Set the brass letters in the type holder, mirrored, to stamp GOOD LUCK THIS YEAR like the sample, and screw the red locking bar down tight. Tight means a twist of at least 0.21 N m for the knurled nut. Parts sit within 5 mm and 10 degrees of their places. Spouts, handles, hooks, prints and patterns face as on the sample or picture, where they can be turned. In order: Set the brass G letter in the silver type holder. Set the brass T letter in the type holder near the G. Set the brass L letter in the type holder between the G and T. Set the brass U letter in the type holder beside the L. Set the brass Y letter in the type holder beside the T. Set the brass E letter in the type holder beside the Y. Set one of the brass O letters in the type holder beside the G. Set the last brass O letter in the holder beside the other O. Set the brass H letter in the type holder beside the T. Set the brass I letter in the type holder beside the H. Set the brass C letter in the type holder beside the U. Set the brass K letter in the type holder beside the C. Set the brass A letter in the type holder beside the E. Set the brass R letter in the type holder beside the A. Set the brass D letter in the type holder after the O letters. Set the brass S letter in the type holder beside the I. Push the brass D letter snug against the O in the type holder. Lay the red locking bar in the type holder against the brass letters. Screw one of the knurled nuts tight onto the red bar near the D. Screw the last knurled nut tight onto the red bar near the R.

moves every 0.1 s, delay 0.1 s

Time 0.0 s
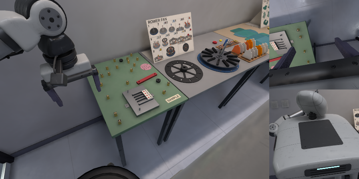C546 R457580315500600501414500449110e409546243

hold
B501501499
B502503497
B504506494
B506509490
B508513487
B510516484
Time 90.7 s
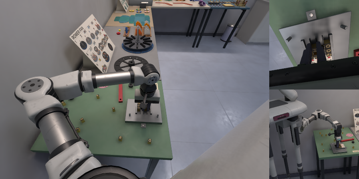C546 R515638343500600500400500505022e431574310

hold
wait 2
R500496500
R500492500
R499488500e499499499
R497487499e497497497
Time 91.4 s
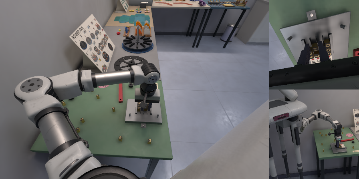C546 R515636343500600500400500505023e431573310

R488491496500499500500
R476496492500498500517
R461499487500496500500
R449500483500495500500
R444500481500494500500
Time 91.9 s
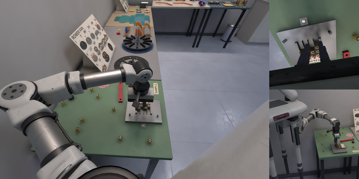C546 R502632338500600500400500501023e418572296

R442500480499494500500
R442500480499494500500
R442500480500495500500
R442500480500495500500
R442500481500494500500e488507438
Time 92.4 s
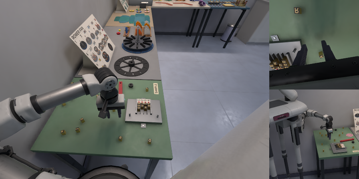C546 R470632328501600500401501490040e404573261

R442501481500494501500
R443503481500494501500
R447505482499494500500
R454506485499495500500
R469505490500497501500
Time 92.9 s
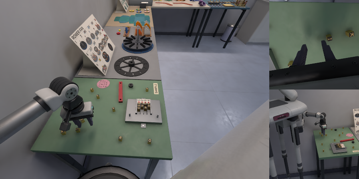C546 R440634317501600500402501479040e402577233

R484503495
hold
R499500500
hold
hold
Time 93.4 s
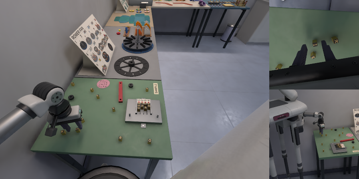C546 R433635315500600500403500477040e403577230

R500502500500500500482
R500506501
R500511501
R500515501
R500515500
R500513500
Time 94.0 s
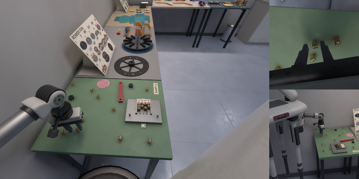C546 R433640316500600500403500477022e402580231

R500507500
R500502500500500500488
R500501500
hold
hold
R499496500500500500497
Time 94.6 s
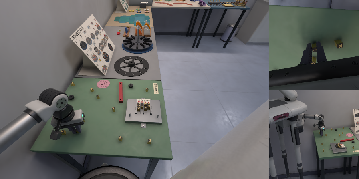C546 R433643316500600500403500477014e402580231

R500489500500500500497
R502477500500500500497
R506468501500500500497
R518470505500502500497
R533478510500504500497
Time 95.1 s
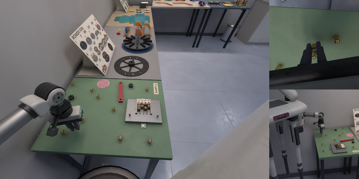C546 R435632316500600500403500477014e403574233

R547489514499505500506
R557497516499505499500
R560500517500506499500
R561500517501506500500
R561500517500506500500
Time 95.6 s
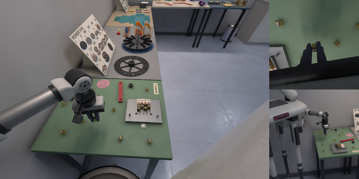C546 R463628324500600500401500488013e404569260

R561500517500506500500
R560500518500506499500
R560500518500506499500
R559501517500506500500
R556502516501506500500
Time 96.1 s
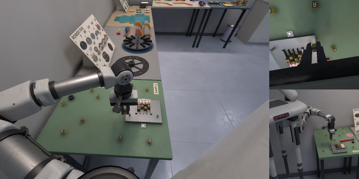C546 R497628334500600499400500499013e419567295

R546503513501505499500
R532505509500503499500
R517504505
R506502502500501500500
hold
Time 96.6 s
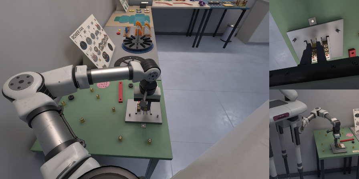C546 R515630339500600500400500505013e430567308

hold
R500502500
R500504501
R500508501
R500511500
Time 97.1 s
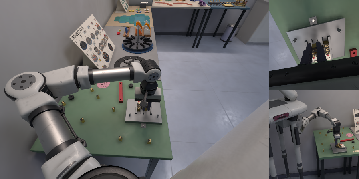C546 R515631339500600500400500505013e430568309

R500513500e499509501
R500513500e499510501
R500510502
R500506504
R500502506
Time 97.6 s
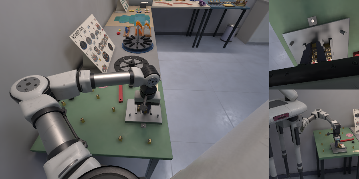C546 R515637340500600499400500505013e430572309

R501501507
R501501505
R500501502501500500510
R500501501
R500500501
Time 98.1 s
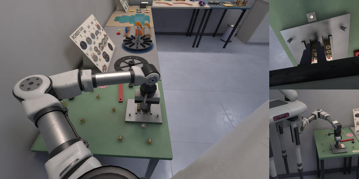C546 R515637342500600500400500506013e431572310

hold
hold
hold
R500497500
R500493500
R499489500
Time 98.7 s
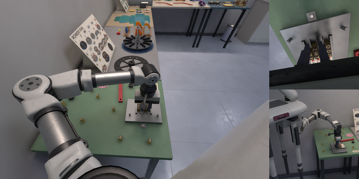C546 R515637342500600500400500506023e431571310

R497487500500498500500
R487491502499492500500
R475496504500484500517
R459499507500473500500
R446500508500465500500
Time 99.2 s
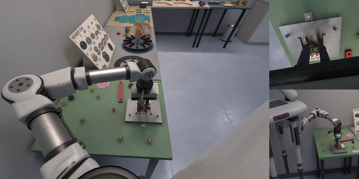C546 R507632343500600500401500488023e424568302

R440500509500462500500
R439500509500461500500
R438500509500460501500
R438501509499460501500
R438501510500460500500
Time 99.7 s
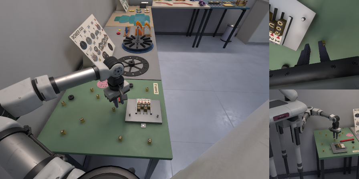C546 R474632348500600500435500424023e411567281

R438500510500461501500
R438500510500461501500
R439500510500460501500
R439500509500460500500
R438500509500461500500
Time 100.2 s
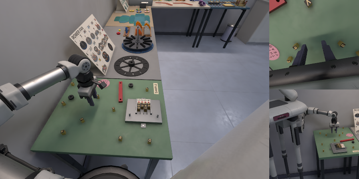C546 R440632354500600500504500400040e407566269

R438502510500461501500
R439503510500461501500
R444505509500464501500
R452507507500469501500
R468505505500480501500
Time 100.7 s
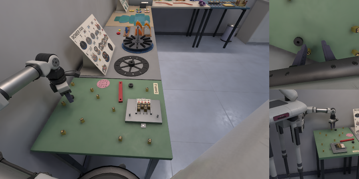C546 R408634358501600500569499427040e406568269

R483502504500490501500
R494501502500496501500
hold
hold
hold
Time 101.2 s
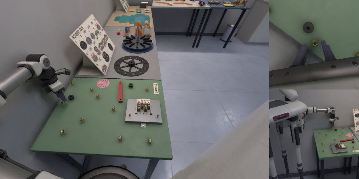C546 R401635359500600500579500439040e406568270

R500502500500500500482
R501505500
R501511500
R501515500
R500516500
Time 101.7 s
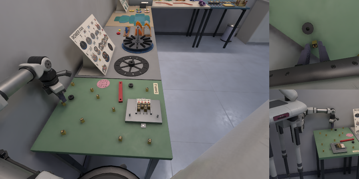C546 R401639359500600500579500439022e406570270

R500513500
R500507500
R500502500501500500488
hold
R500501500500500500500
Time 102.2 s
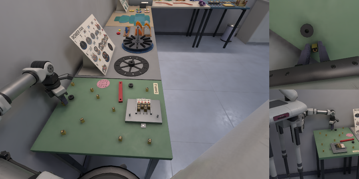C546 R401643359500600500579500439022e406572270

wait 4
R500500500500500500497
R500500500500500500497
R500500500500500500497
R500500500500500500497
R500497500500500500506
R500492500
R501483500500501500500
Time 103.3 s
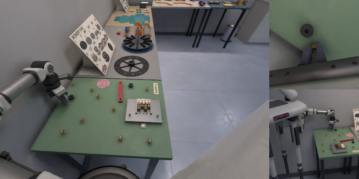C546 R401642359500600500579500439013e406571270

R503472499500502500500
R512468498500508500500
R526474495500517500500
R541484493500527500500e499496494
R553494490499535499500e499499496
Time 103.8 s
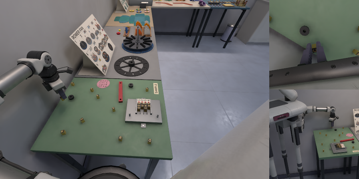C546 R410629358499600501566501425013e406565267

R559499489499540499500
R561500489500541499500
R562500489500541499500
R562500489500541499500
R562500490500541499500
